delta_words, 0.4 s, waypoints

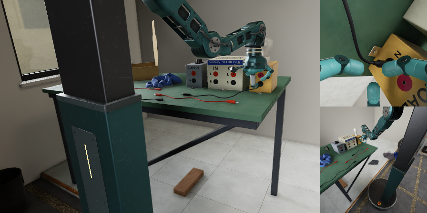R 430 244 1044, 33 83 44, 48 -55 68, 28, tips 0 -23 138, 18 11 137, -19 11 137. Base. Camera 305, -2 30 95, 100 8 0

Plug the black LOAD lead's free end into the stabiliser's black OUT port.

R left 2 up 5 near 1 tipright 1 close 1t500502499i500500500m500500500 B500500500
